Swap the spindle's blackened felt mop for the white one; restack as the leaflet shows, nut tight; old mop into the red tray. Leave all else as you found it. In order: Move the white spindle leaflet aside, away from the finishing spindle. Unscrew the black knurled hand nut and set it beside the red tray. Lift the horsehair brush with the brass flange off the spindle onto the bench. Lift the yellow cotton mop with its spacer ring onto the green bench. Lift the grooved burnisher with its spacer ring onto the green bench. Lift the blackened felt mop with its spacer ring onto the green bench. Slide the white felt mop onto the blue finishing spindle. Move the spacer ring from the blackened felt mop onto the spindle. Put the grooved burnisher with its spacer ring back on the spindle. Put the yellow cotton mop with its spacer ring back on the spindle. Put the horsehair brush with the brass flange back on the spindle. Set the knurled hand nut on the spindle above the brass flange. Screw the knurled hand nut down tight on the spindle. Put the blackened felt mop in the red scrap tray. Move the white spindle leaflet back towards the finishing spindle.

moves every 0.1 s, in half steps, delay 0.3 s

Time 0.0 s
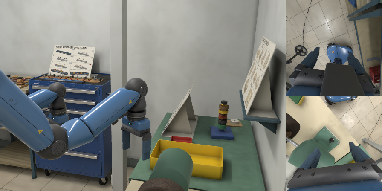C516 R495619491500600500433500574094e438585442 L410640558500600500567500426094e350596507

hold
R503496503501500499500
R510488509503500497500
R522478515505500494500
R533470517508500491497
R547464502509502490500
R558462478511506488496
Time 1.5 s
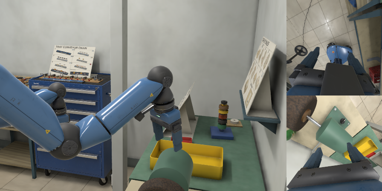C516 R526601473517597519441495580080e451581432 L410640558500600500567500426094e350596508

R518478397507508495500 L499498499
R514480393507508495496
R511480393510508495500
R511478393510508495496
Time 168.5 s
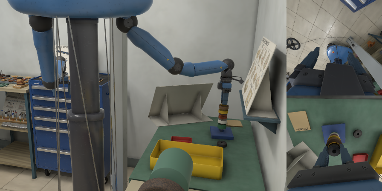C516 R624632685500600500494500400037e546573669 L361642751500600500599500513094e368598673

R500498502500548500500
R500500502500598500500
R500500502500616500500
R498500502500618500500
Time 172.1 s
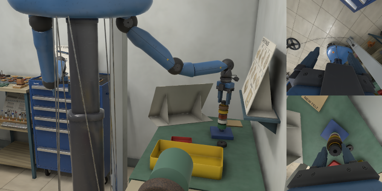C516 R624632686500600500579500439047e545573669 L361642752500600500599500513094e368598673

R500498500500390500500
R500500500500390500500
R500500500500390500500
R498500500500390500500
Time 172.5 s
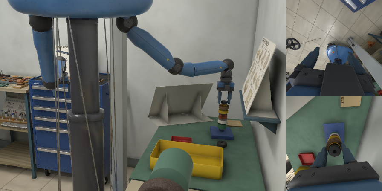C516 R624632686500600500598500518047e546573669 L361642752500600500599500513094e368598673

R498500498500392500500
R500500498500390500500
R500498500500390500500
R500498500500390500500
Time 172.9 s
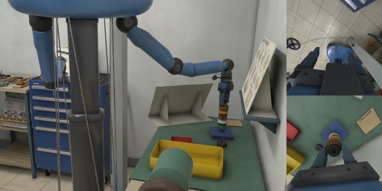C516 R624632686500600500552500585047e545573669 L361642752500600500599500513094e368598673

R500500500498390500500
R500500500498392500500
R500500500500390500500
R500498500500390500500
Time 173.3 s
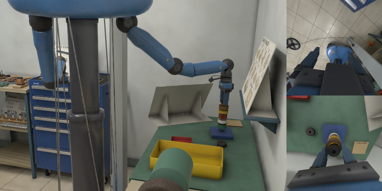C516 R624632686500600500471500596047e545573669 L361642752500600500599500513094e368598673

R500498500500390500500
R500500500500398500481
R500500500500436500500
hold
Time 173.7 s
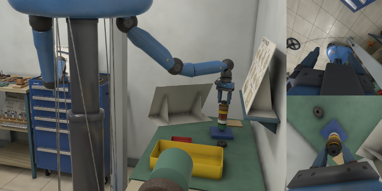C516 R624632686500600500415500552047e545573669 L361642752500600500599500513094e368598673

hold
hold
R498498500500500500500
hold
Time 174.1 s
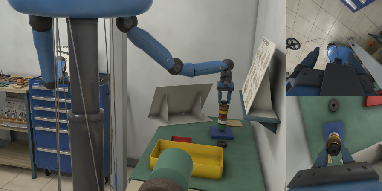C516 R624632686500600500400500506037e545573669 L361642752500600500599500513094e368598673

hold
R498498498500546500500
R498498498500594500500
R498498498500610500500
R496498497500610500500
R496498497500612500500
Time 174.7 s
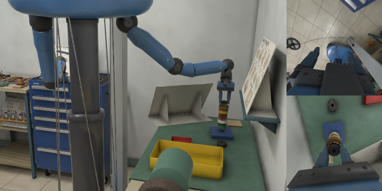C516 R624632686500600500402500519037e545573669 L361642752500600500599500513094e368598673

R496498497500612500500
R494498497500612500500
R494498497500612500500
R494498497500612500500
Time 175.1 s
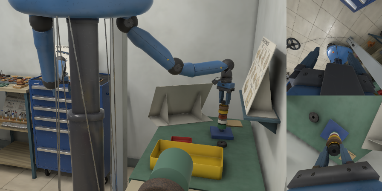C516 R624632686500600500457500590037e546573669 L361642752500600500599500513094e368598673

R494498497500610502500
R492498499502610502500
R492498499500608500500
R494498499500586500500
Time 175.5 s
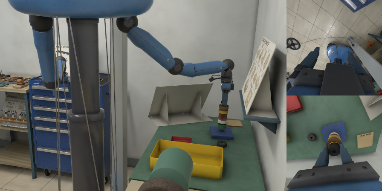C516 R624632685500600499539500592037e546573669 L361642752500600500599500513094e368598673

R494498499500562500500
R494498499500554500500
R494498499500552500500
R494498499500552502500
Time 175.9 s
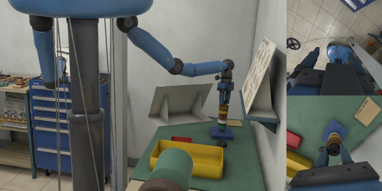C516 R624632685500600500586500551037e545573669 L361642752500600500599500513094e368598673

R494498497502548502500
R494498497502532500500
hold
hold
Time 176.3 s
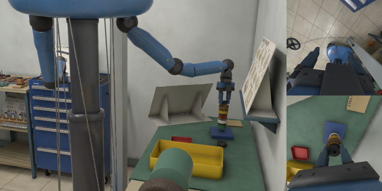C516 R624632686500600500599500512037e545573669 L361642752500600500599500513094e368598673

R495498495498504502524
hold
hold
hold
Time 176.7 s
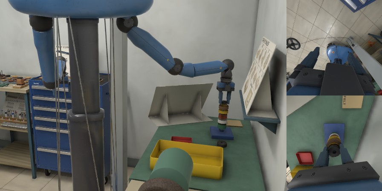C516 R624632686500600501600500504037e545573669 L361642752500600500599500513094e368598673

hold
R498498500
hold
hold
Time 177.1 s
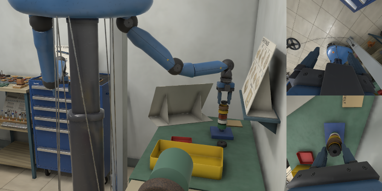C516 R623632685500600500600500502061e545573669 L361642752500600500599500513094e368598673

hold
hold
hold
hold
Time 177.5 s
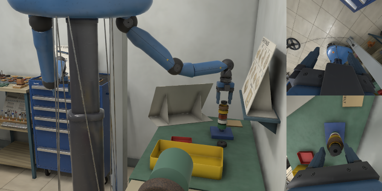C516 R623632685499600500600501502061e545573669 L361642752500600500599500513094e368598673

hold
R500500498
hold
hold
hold
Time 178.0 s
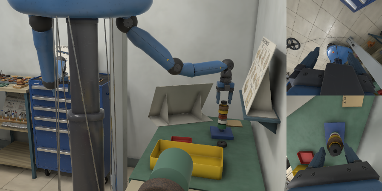C516 R623632685499600500600501502061e545573669 L361642752500600500599500513094e368598673

R498488500
R500476498500498498500
R503454490501484496500
R506436483501466494503
R514420472499444490500
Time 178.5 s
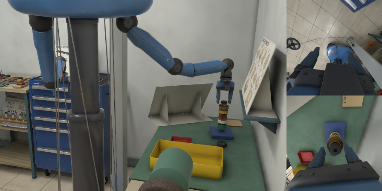C516 R623630685500600500600500503061e545574669 L361642752500600500599500513094e368598673

R517410462496426485504
R520408454492416483500
R518418454486410482500
R512450459482410483500
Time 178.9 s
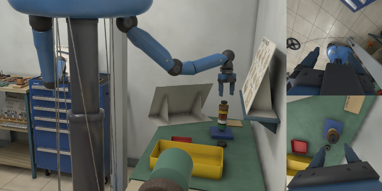C516 R626613679508600501591492542065e545574666 L361642752500600500599500513094e368598673

R503488466480412485503
R494528473478412487500
R489556476474414486500
R487568478471414488500
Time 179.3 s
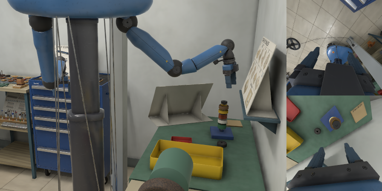C516 R628602670521598499543492590068e543576663 L361642751500600500599500513094e368598673

R485568480469414488500
R485568480465416489500
R483568477463418491504
R483568477461418491500
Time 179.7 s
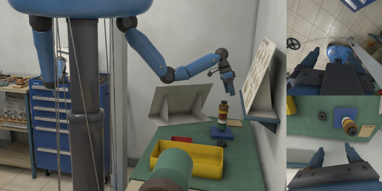C516 R626615665532595496479511597068e532587660 L361642752500600500599500513094e368598673

R485568478459418492505
R485568478454420494500
R485568478452422493500
R483568477450422495500
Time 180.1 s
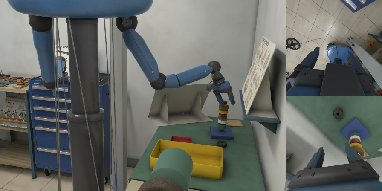C516 R622630660542590492429538559073e519594659 L361642752500600500599500513094e368598673

R483566477448424497503
R483566477446426499500
R483566477443428500500
R483566477441430502500
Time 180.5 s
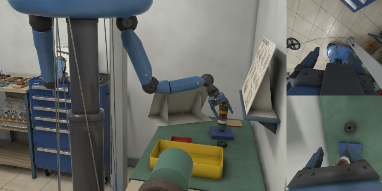C516 R619646655552585487414551493076e509599658 L361642752500600500599500513094e368598673

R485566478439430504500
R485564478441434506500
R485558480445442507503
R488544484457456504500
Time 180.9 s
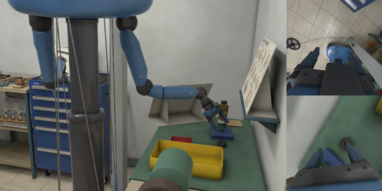C516 R615659651558579481431536437076e503601657 L361642752500600500599500513094e368598673

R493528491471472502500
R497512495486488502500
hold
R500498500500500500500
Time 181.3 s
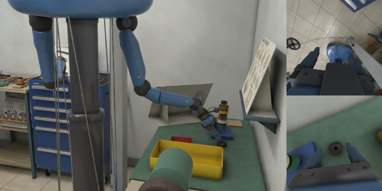C516 R613671647564573476463502407079e500601657 L361642752500600500599500513094e368598673

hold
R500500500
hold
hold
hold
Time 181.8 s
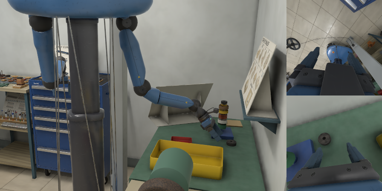C516 R612671647564573476465500407079e500602657 L361642752500600500599500513094e368598673

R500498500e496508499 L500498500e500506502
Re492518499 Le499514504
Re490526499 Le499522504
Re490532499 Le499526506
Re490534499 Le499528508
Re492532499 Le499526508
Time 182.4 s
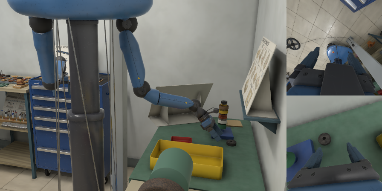C516 R613671647564573476465500407079e499605657 L361642751500600500599500513094e368601674

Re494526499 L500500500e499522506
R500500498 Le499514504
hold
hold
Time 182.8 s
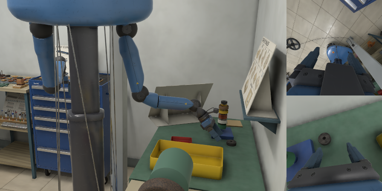C516 R612671647564573476464500407079e497612656 L361642752500600500599500513094e368607675

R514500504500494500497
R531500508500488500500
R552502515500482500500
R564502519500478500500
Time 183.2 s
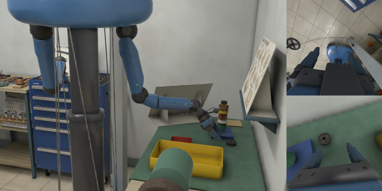C516 R613671647564573476465500406079e497612656 L361642752500600500599500513094e368607676

R554500516500480500492
R537500511500486500500
R517500506502492500500
hold
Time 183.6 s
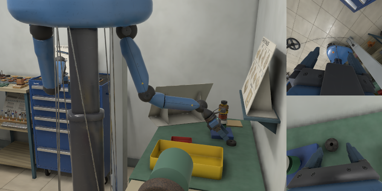C516 R626671651567573486480500402070e509609656 L361642752500600500599500513094e368607676

hold
hold
R502504498498500500500
R506512499
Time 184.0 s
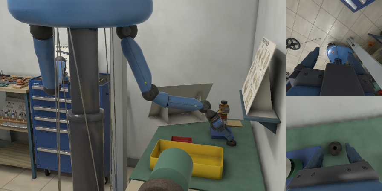C516 R628671651567573489484500401070e511608656 L361642752500600500599500513094e368607676

R510520499
R512526498
R514528498
R514526498
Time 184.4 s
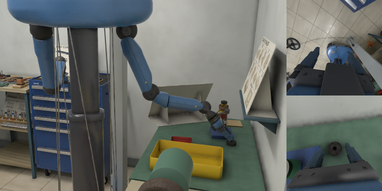C516 R629673651567573489484500401070e512608656 L361642752500600500599500513094e368607676

R510520497
R506512499
R502506498
hold
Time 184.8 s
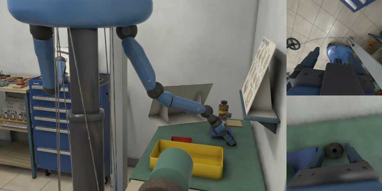C516 R632679651567573489484500401070e518605656 L361642752500600500599500513094e368607676

hold
R500498500500500498478
hold
hold
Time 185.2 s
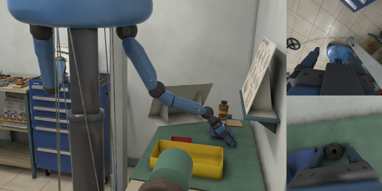C516 R632680651567573489484500401070e520604656 L361642752500600500599500513094e368607676

R500500500
hold
hold
hold
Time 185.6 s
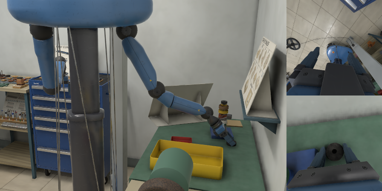C516 R632680651568573489484500401054e520604656 L361642752500600500599500513094e368607676

hold
R500488500
R498476500500502502500
R490464499500506500500
R476458497500512500500
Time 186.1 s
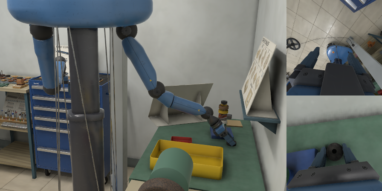C516 R632680651568573489483500401052e519605656 L361642752500600500599500513094e368607676

R458468494500522500500
R445482492500530500500
R435492491500534500500
R433494491500536500500
